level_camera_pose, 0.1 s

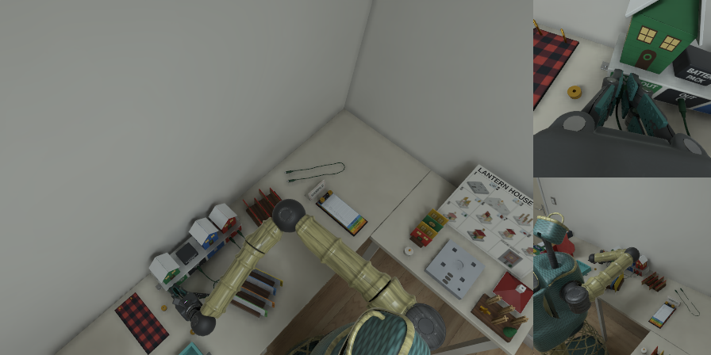R -358 1513 353, -59 54 60, 71 0 71, 11. Camera 1568, 0 87 50, 100 0 0
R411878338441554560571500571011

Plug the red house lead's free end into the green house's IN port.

R408878340441554560571500570000
